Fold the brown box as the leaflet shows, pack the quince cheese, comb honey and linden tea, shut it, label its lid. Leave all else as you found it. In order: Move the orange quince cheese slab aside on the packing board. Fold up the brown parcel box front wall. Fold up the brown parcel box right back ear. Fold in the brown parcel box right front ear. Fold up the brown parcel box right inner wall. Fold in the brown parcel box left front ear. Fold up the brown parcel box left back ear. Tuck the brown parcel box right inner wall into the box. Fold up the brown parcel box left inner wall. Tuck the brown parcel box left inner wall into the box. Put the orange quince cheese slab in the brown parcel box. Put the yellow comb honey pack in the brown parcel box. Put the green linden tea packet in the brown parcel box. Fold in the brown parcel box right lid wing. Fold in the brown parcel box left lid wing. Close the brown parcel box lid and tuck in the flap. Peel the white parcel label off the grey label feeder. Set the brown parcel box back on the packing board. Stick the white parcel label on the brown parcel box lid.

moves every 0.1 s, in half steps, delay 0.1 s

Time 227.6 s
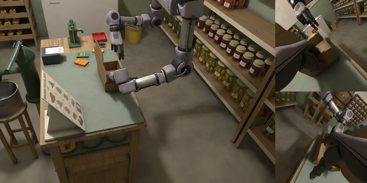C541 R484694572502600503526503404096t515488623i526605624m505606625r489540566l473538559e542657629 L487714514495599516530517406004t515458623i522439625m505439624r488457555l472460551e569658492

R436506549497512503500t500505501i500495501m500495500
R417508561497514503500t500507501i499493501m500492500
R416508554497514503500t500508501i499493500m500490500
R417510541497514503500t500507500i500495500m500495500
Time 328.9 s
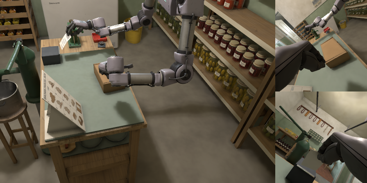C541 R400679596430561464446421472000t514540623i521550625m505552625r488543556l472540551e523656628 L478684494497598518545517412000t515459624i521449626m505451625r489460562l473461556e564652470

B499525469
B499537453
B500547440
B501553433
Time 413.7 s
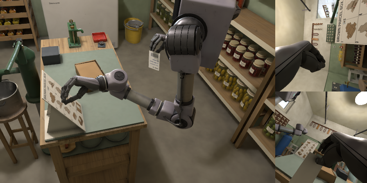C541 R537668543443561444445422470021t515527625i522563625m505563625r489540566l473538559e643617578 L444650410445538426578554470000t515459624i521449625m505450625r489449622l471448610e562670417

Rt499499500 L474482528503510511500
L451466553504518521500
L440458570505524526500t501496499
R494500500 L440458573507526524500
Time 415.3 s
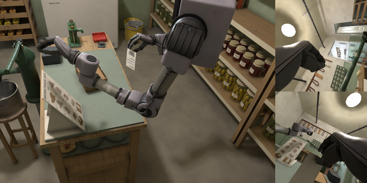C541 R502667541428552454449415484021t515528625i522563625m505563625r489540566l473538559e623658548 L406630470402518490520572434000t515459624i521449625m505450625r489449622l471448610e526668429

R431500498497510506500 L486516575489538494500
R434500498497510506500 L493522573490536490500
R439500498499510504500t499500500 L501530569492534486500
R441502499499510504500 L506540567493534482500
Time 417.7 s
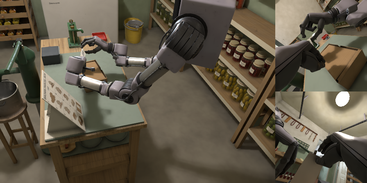C541 R436670539409535476463407504021t515528625i522563625m505563625r489540566l473538559e559668522 L438694515495596529508529405000t515459624i521449625m505450625r489449622l471448610e507659439

L501500499
hold
hold
Rt499500500
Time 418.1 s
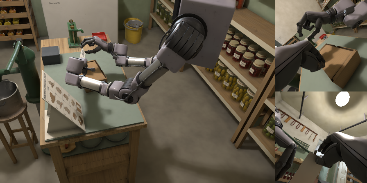C541 R436670539409535476463407504021t515528625i522563625m505563625r489540566l473538559e559668522 L439695515498596528508528404000t515459624i521449625m505450625r489449622l471448610e507659439

hold
hold
hold
hold
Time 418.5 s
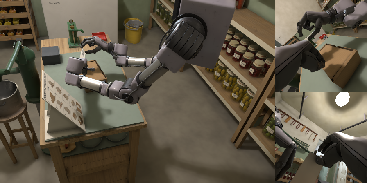C541 R436670539409535476463407504021t514528625i522563625m505563625r489540566l473538559e559668522 L439695515498596528508528404000t515459624i521449625m505450625r489449622l471448610e507659439

R496508499500498500500
R490516496
R489518494500498500500
R489520494499498499500
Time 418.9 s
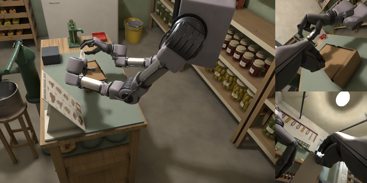C541 R434672539410535475463407504021t514528625i522563625m505563625r489540566l473538559e558668522 L439695515498596528508528404000t515459624i521449625m505450625r489449622l471448610e507659439

R494518497t501500499
R497516500500498500500
R500514500t501499500
R501514501
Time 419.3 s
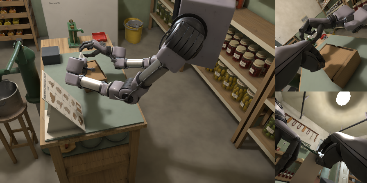C541 R433676538410535474463407504021t515528624i522563625m505563625r489540566l473538559e556667522 L439695515498596528508528404000t515459624i521449625m505450625r489449622l471448610e507659439

R510512504503500494500
R520510509506500489500
R527512513507500487500t500501500
R525514514506500489500
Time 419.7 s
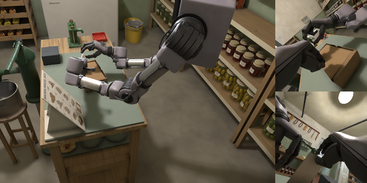C541 R436679539412540475458409501022t515527624i522563625m505563625r489540566l473538559e558667523 L439695515498596528508528404000t515459624i521449625m505450625r489449622l471448610e507659439

R522514512506500489500t499501500
R522516512507500487500
R522518512507500487500
R520520512506500489500
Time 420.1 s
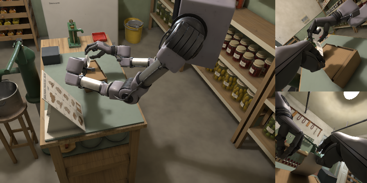C541 R441682542416549477451413497021t515528624i522563625m505563625r489540566l473538559e564669526 L439695515498596528508528404000t515459624i521449625m505450625r489449622l471448610e507659439

R518522510504500487500
R517522509506500489500 L499500504
R515522507506500489500 L491504523
R515524507506500489500 L483506542
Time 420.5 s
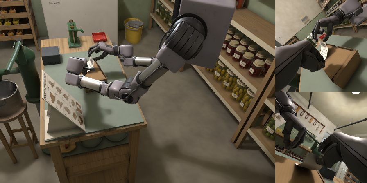C541 R445687544420557480443418493020t515528624i522563625m505563625r489540566l473538559e568670528 L439695516498596528508528404000t515459624i521449625m505450625r489449622l471448610e507659439

R513526507506500489500 L478508552
R508528506506500489500 L477508553
R507528504506500489500 L477508551
R506528503506500489500 L477508551500498500500
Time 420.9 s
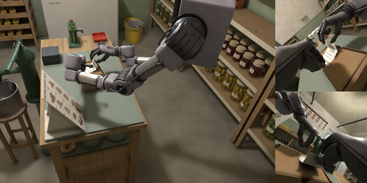C541 R448693546425564482437423490020t515528624i522563625m505563625r489540566l473538559e570670530 L434697526498596528508528404000t515459624i521449625m505450625r489449622l471448610e501653446

R506528503506500489500t501500501 L483514542
R504526501504500490500 L490520524
R503520500t500497501 L494526511
Rt499492501 L499528504
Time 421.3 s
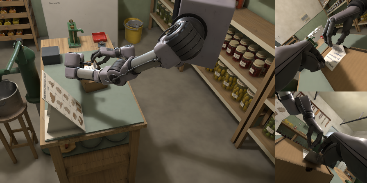C541 R449698547430570485432428487013t517536623i522563625m505563625r489540566l473538559e571670531 L431700534498596528508528404000t515459624i521449625m505450625r489449622l471448610e493644451

R501508499501500499500t498489502 L500518500
Rt498487502
Rt498486502 L501502499499500501500t501492497i500506498m500502499
R499506499t498486502 Lt501497499i500503499m500501499
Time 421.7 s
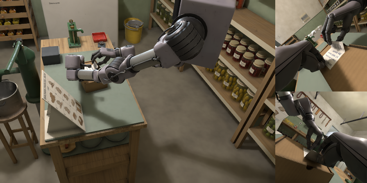C541 R449699547430570485431429487015t516533623i522563625m505563625r489540566l473538559e571670532 L431703534498596528508528404000t515459624i521449625m505450625r489449622l471448610e491642452

Lt500498499
Rt499489502 L501498499
L511492489506498500500
L526486478510498502500t501497499
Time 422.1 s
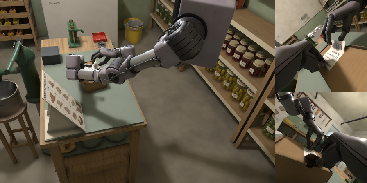C541 R449699547431570486431429487024t514524624i522563625m505563625r489540566l473538559e571670532 L431703534497596528508528404000t514460624i521449625m505450625r489449622l471448610e492643452

Rt501499501 L543490469516496502500t501494499i500504499
R501500499500498500500t501502500i500499500m500498500 L551494470521494502500t501496499i500503499
R501500499504494496500t501504499i500496500m500495500 L556498471524492502500
R503502500510492493500t501504499m500495500 L554500472524492502500t501497499i500502499m500501500
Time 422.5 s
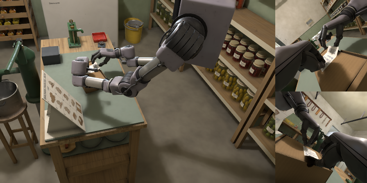C541 R449700546431571485431429486026t514522625i522563625m505562625r489540566l473538559e571670532 L440701529495592539511540409000t515459624i521449626m505450625r489449622l471448610e506656446

R504504501514490492500i500496500m500495500 L548504478523494503500
R506504503514490492500i500496500m500495500 L538510482518496502500
R506502503513488493500t500501500i500496500m500495500 L526516492511498500500
R506502503513488493500i500495500m500494500 L513518499
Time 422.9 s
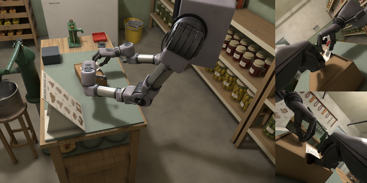C541 R450701547436576487428435474016t515525624i521558625m505556626r489540566l473538559e571670535 L449702525491585552514552416000t515459624i521449625m505450625r489449622l471448610e521664441

R504504501513488490500i500495500 L504512501
R504504501513490490500i500495500 Li500503499
Rt500507499i500498499m500497498
Rt501516496i500495497m500494496r500500497l500500498 L500502500
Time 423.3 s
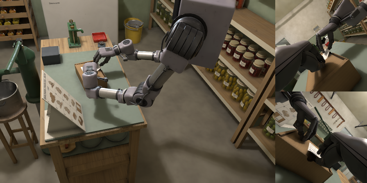C541 R451701547442580490427442463008t516528624i521552625m505551625r489540566l473538559e570669539 L450704525491585552514553416000t515459624i521449626m505450625r489449622l471448610e522665441

R501500501500498500500t502524492i499491495m500490494
R500500500t502522491i499491495m500491494r500500497l500500497 Lt501493498i500505498m500502499
Rt502521492i499490496m500488494r500500497 Lt501491497i499506498m500503499
Rl500500498 Lt500498499i500503499m500501499
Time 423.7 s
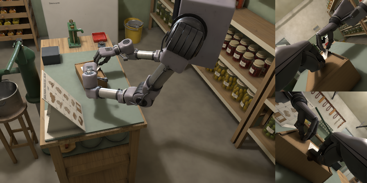C541 R451701547442581489428443462000t515537622i521549623m505548623r489540563l473538557e570669540 L450704525491585552514553416000t515458624i521449625m505450625r489449622l471448610e522665441

Rt503520492i499489496m500487494r500500497l500500498
Rt503521491m500487493r500501497l500500498 Li500502499
Rl500501498 L500504500m500501500
Rr500501498l500501498 L500510500
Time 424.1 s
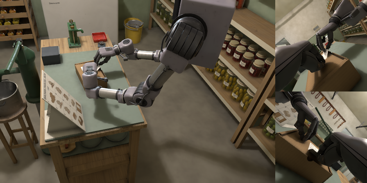C541 R451701547442580489428442462000t515537623i520548624m505546624r488541559l473538554e570669540 L450704525491585552514553416000t515458623i521448626m505450625r489449622l471448610e522665441

Rr500501498l500501498 L500514500t501494498i500505498m500502499
L501516501t502485494i499511496m500505497
L503518500t503478489i499516493m500508496
Rr500501499l500501499
